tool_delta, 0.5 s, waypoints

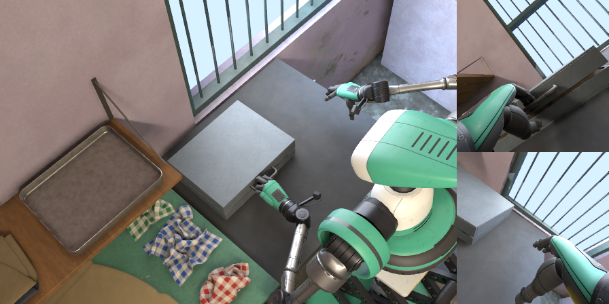R 255 1585 1216, -16 98 8, -70 -17 70, 96, tips 15 -12 123, 21 105 124, 4 107 125, -13 107 122, -28 104 102. L -39 1695 962, -47 70 54, 47 72 -52, 24, tips 15 -27 124, 23 -66 125, 6 -65 125, -10 -40 66, -21 -39 59. Base. Camera 1751, -8 83 55, 100 10 0

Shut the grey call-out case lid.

R500501501500500500500t500500500i500500499m500500500r501499500l501500500 L499496488499500500507t500500500i500500500m501485503r500500500l500500500
